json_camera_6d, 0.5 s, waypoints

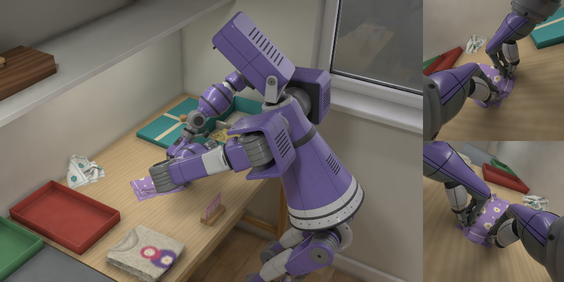R -134 120 2104, 5 91 42, -86 25 -44, 0, tips 15 38 125, 22 50 126, 5 52 124, -12 47 122. L -101 154 2051, -1 73 68, 98 14 -14, 0, tips 16 -40 126, 22 -52 126, 3 -50 126, -13 -47 121. Base. Camera 1281, 0 -83 -55
{"right": {"position": [-0.134, 0.120, 2.104], "rotation": [0.501, 0.341, -0.796, -0.864, 0.248, -0.438], "gripper": 0.000, "thumb": [0.015, 0.038, 0.125], "index": [0.022, 0.050, 0.126], "middle": [0.005, 0.052, 0.124], "ring": [-0.012, 0.047, 0.122]}, "left": {"position": [-0.101, 0.154, 2.051], "rotation": [0.201, -0.669, 0.716, 0.980, 0.142, -0.143], "gripper": 0.000, "thumb": [0.016, -0.040, 0.126], "index": [0.022, -0.052, 0.126], "middle": [0.003, -0.050, 0.126], "ring": [-0.013, -0.047, 0.121]}, "base": [0.000, 0.000, 0.000]}

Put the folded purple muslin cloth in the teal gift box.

{"right": {"position": [-0.133, 0.111, 2.099], "rotation": [0.491, 0.341, -0.801, -0.869, 0.247, -0.428], "gripper": 0.000, "thumb": [0.020, 0.071, 0.108], "index": [0.019, 0.031, 0.116], "middle": [0.005, 0.045, 0.120], "ring": [-0.012, 0.047, 0.122]}, "left": {"position": [-0.101, 0.147, 2.045], "rotation": [0.200, -0.666, 0.718, 0.980, 0.139, -0.144], "gripper": 0.000, "thumb": [0.020, -0.080, 0.107], "index": [0.018, -0.029, 0.115], "middle": [0.005, -0.039, 0.120], "ring": [-0.013, -0.047, 0.121]}, "base": [0.000, 0.000, 0.000]}
